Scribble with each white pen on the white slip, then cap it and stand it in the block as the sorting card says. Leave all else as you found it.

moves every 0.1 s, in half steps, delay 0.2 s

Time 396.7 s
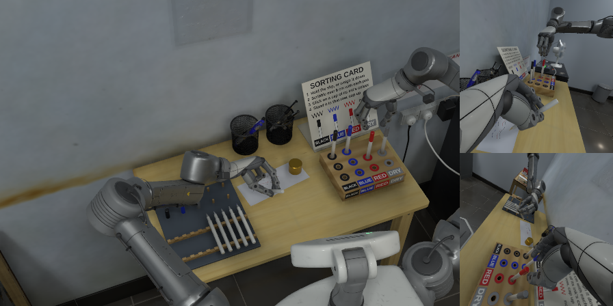C551 R590854558498600498400498500030t515528634i526573636m507574636r489544571e664806492 L517876520560572466438515423004t517459634i526439635m509439636r490460565e427803456

Rt500504499i500497500m500497500r500500499 L535482486562526514500
Rt499496501i500501501m500501501r500500501 L539482484565528512500
Ri500501500m500500501 L539484484566530514500
R494498496m500501500 L539488484566530514500
R474498489 L538496482566530514500
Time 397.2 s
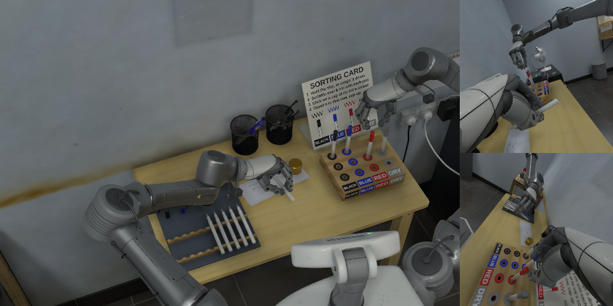C551 R590854558498600498400498500023t516532634i525571635m507571635r489544571e664806492 L526873518545589497420539454004t517459634i526439635m509439636r490460565e424807454

R446498479500496500500 L538504482566530514500
R413496466500494500500e466490529 L536510483566530514500
R390496458500494500500e456486535 L535516486566530514500
R375498453502492499500e449488540 L534518484564530515500
R370500451502492499500e437492547 L537520485564530515500
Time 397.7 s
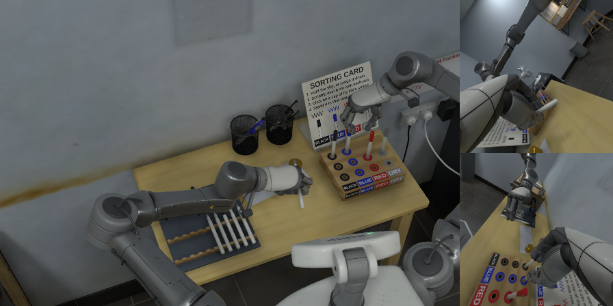C551 R577854553499600498400499497026t515530634i525572635m507572635r489544571e661805495 L536874516537583541408539504004t517459634i526439635m509439636r490460565e422817455

R368504456501492502500e426494551 L535522486566530514500
R365512464501492502500e414498554 L535524486566532514500
R363520471501492502500e402504557 L534522488564530515500
R364528477501492502500e392508554 L532524489562528514500
R363530482503490501500 L527530491552524511500
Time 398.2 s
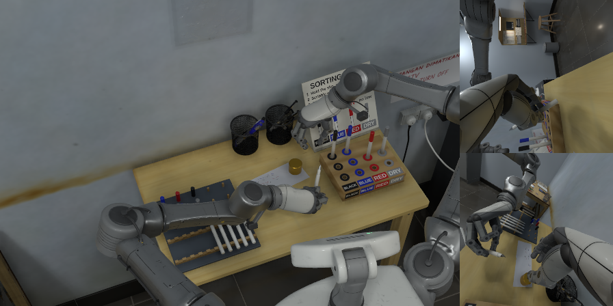C551 R542856543500600498401500490026t515530634i525572635m507572635r489544571e644802507 L546879514544554572412509546004t517459634i526439635m509439636r490460565e424832459

R363532482503490501500 L519538493538518508500
R361534483503492501500 L510540494521510504500
R364534484503492501500 L503536497
R364534484503492501500 L501522497
R365532485501492502500 L499508498
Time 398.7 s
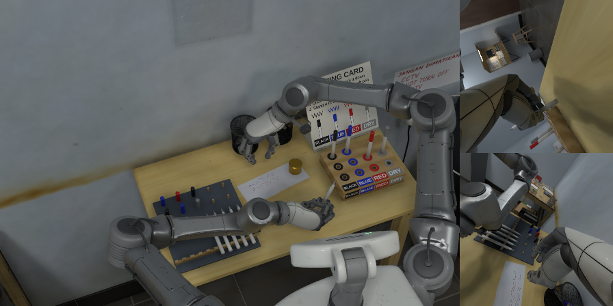C551 R506865538501600498402500481026t515530634i525572635m507572635r489544571e614804519 L552887514553530580421483558004t517459634i526439635m509439636r490460565e428847461

R365534485503492501500
R367534485503492503500 L499500498
R379540484503492503500
R402548488503494503500 L501498497501500502500
R443550493
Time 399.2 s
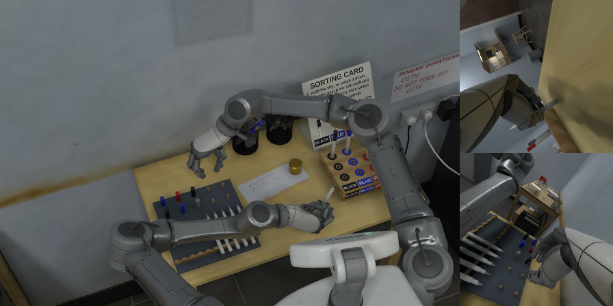C551 R471874535501600499404501473026t515530634i525572635m507572635r489544571e578813520 L552890514552530580421484558004t517459634i526439635m509439636r490460565e428850460

R480546497
R500530500501500502500
R503512501
R503502501
hold
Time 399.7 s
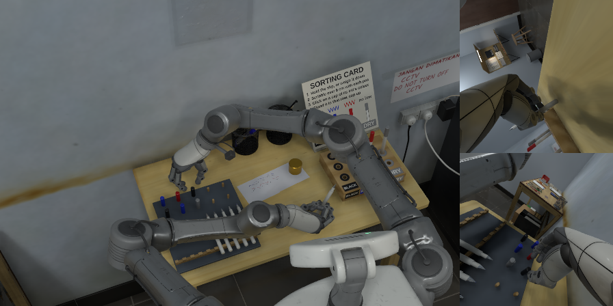C551 R460885533501600499404500471026t515530634i525572635m507572635r489544571e563823517 L552890514552530580421483558004t517459634i526439635m509439636r490460565e428849460

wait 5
R504498499 L504498499
R506498498
L504500499
hold
hold
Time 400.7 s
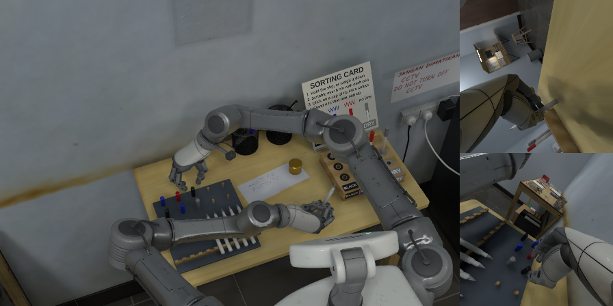C551 R460885534500600499404500471026t515530634i525572635m507572635r489544571e564823517 L552889514552530580421483558004t517459634i526439635m509439636r490460565e428849461

R504510499t500502500i500499500m500499500
R506522500503500501500t501505500i500496500m500496500
R506528500t501505500 L502498499
R504522499t501505500i500496500m500496500
R501518497t501504500i500496500m500496500
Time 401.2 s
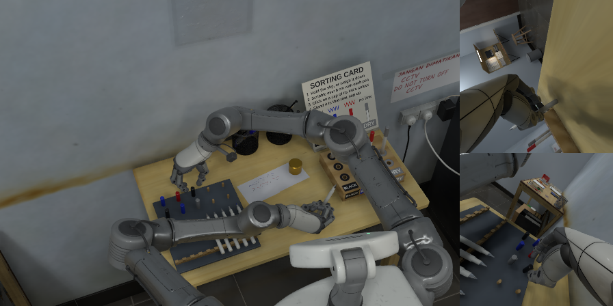C551 R461888534500600500404500471023t515531634i525571635m507571635r489544571e564825518 L552890513552530580421483558004t517459634i526439635m509439636r490460565e428849461

R501510497t501504500i500496500m500496500
R502504499t501504500i500496500m500496500
Rt501504500i500496500m500496500
Rt501504500i500495500m500496500
R501494497t500500501i500499500m500495500
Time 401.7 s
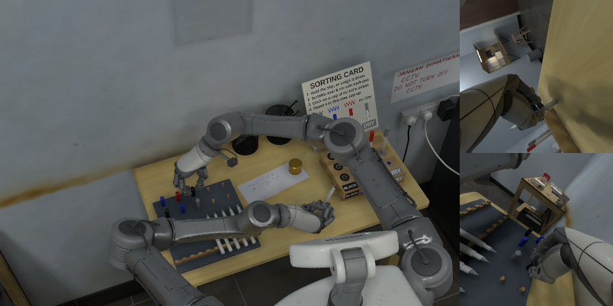C551 R461892534500600500404500471010t517538634i525564635m507564635r489544571e565827518 L552890514552530580421483558004t517459634i526439635m509439636r490460565e428849461

R501476497t500501500i500499500m499500500
R506456498t501508497i499497499m499498499r500500499
R524440501498500501500t502515495i499494498m499497498r500500497
R548436502497500503500t502516494i498492497m500494497
R585442509496502506500t501513495i498491497m500494497r500500497
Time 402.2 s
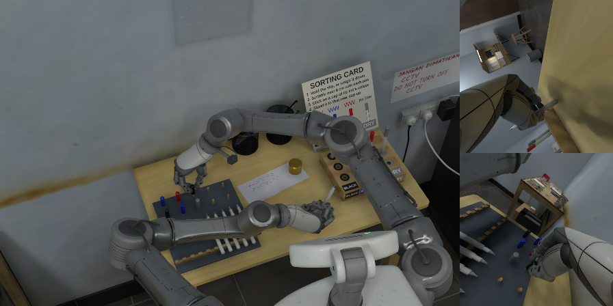C551 R461888534500600501404500471006t517540635i526562636m506561635r489544571e565824518 L552890514552530580421483558004t517459634i526439635m509439636r490460565e428849461

R617448511495504509500t501512495i498490496m500493497r500500497
R634452513493504509500t500512495m500494497r500500497
R637452514491504510500t500512496r500500497
R637454514491502510500t500513496i498491497m500495498r500501497
R634452513492502507500t500513495r500501497
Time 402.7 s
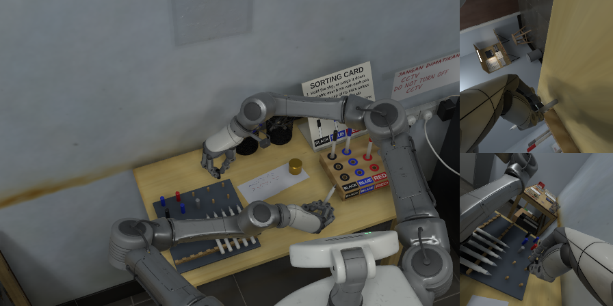C551 R484873536493600498404493473001t517543633i526561635m506559634r489544566e592815522 L552890514552530580421483559004t517459634i526439635m509439636r490460565e428849461

R634454511492502507500t500514495m500496498r500501497
R635454508490504508500t500513495r500501498
R638458500491504510500t500513496r500501498
R637464488492504512500t500513496r500502499
R633476466490504513500t500513495
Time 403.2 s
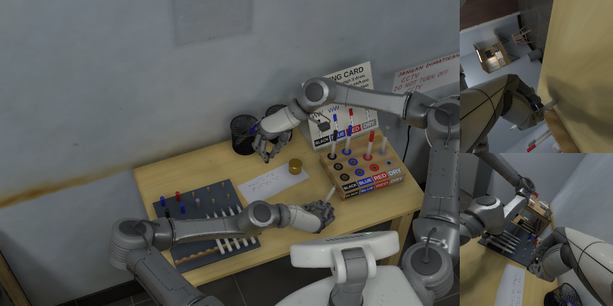C551 R519861540484598492404483477001t517543634i526562636m507559634r489545561e629814517 L552890514552530580421483559004t517459634i526439635m509439636r490460565e428849461

R625488445488504513500t500513495
R609500434489504511500t500513495
R592508435490502508500t500513495
R567512447493500505500t500513495
R543514461t499513495
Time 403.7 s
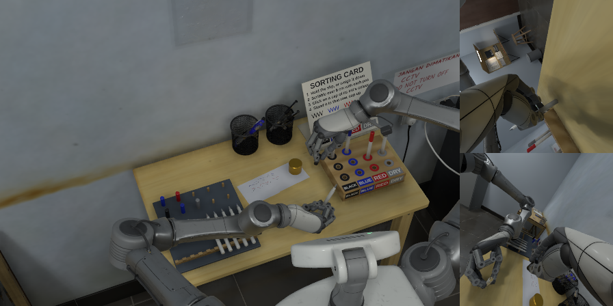C551 R553856530472595487406470483001t517543634i526562636m507559634r489547560e662815498 L552890514552530580421483559004t517459634i526439635m509439636r490460565e428849461

R521510478t499513495
R509504490t499513495
R502500495t499513495
Rt499513495
Rt499513495
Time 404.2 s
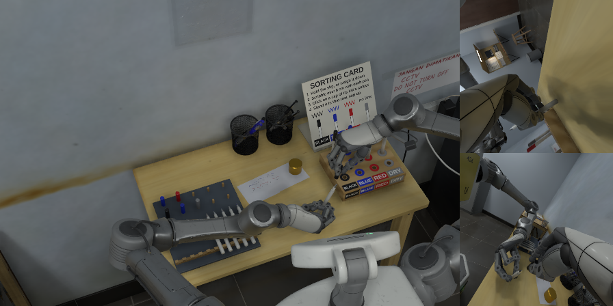C551 R563858521470594484407467484001t517543634i526562636m507559634r489547560e671815488 L552890514552530580421483558004t517459634i526439635m509439636r490460565e428850461

Rt499512495
Rt499512495
Rt499513495
Rt499513496m500496499
Rt499513496
Rt499513496
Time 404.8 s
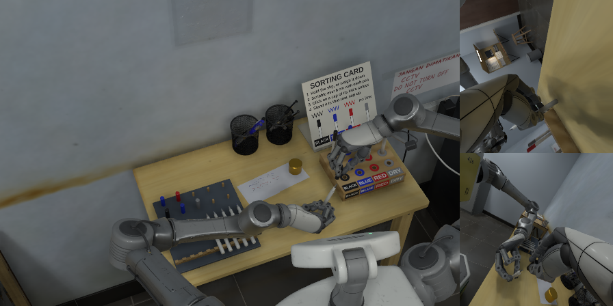C551 R563858521470594484407467484001t517543633i526561635m507559634r489547560e671815488 L552890514552530580421483558004t517459634i526439635m509439636r490460565e428849461

Rt499513496
Rt498513495
R497498497t498513495
Rt498513495i498490496
Rt498512495
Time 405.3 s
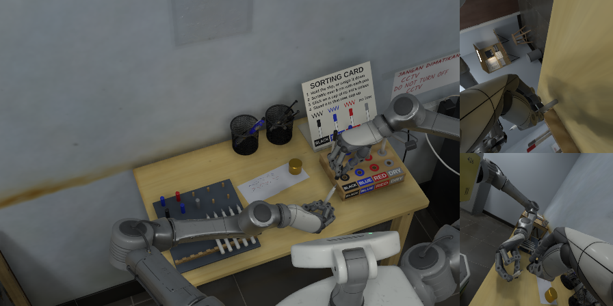C551 R563858521470594484407467484002t517543634i526561636m507560635r489547560e671815488 L552890514552530580421483558004t517459634i526439635m509439636r490460565e428849461

Rt498512495
Rt498513496
R502500495501500504500t498513496i498491497
R509502490500502511500t498513496
R511506489499502513500t498513495
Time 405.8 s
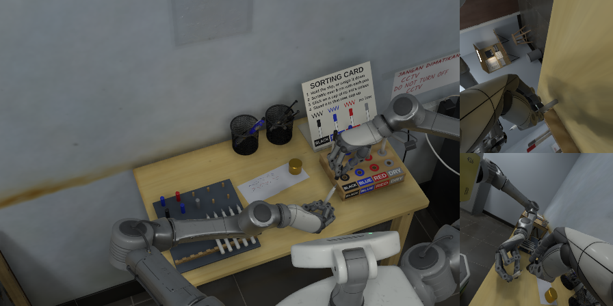C551 R563858521470594484407467484002t517542634i526561635m507559635r489547560e671815488 L552890514552530580421483558004t517459634i526439635m509439636r490460565e428849461

R506510489500502511500t498513495
R499516492t498513495
R493520492t498513495
R491524493t498513495
R491524493t498513495
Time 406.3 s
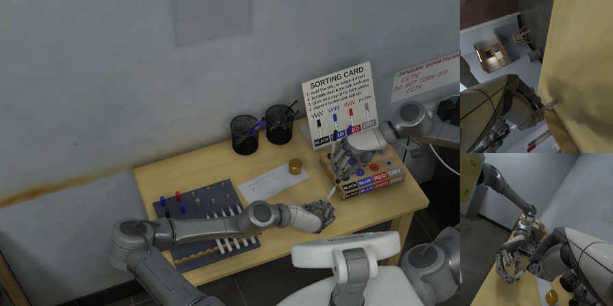C551 R565861519462591485410460486001t517543634i526561635m507559635r489547560e675816484 L552890514552530580421483559004t517459634i526439635m509439636r490460565e428850461

R491522493t498513495
R491518495t498512495
R492512497t498512495
Rt498512496e496498506
Rt498513496
